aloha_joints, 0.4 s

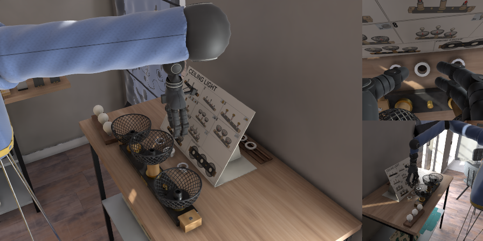R joints 98 32 -115 108 -68 0 -95, 708 -132 118, 0 1 -100, -17 -98 -1, 47, tips 0 -36 176, 15 34 178, -15 34 178. Torso joints 826. Base. Camera 178 -1085 877, 42 72 -55, 86 -51 -2
[1.710, 0.556, -1.999, 1.889, -1.195, -0.001, -1.659, 0.31, 0.000, -0.036, 0.176, 0.015, 0.034, 0.178, -0.015, 0.034, 0.178, 0.826, 0.000, 0.000, 0.000]

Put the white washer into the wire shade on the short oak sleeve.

[1.633, 0.539, -2.020, 1.874, -1.152, -0.080, -1.660, 0.31, 0.000, -0.036, 0.176, 0.015, 0.034, 0.178, -0.015, 0.034, 0.178, 0.826, 0.000, 0.000, 0.000]
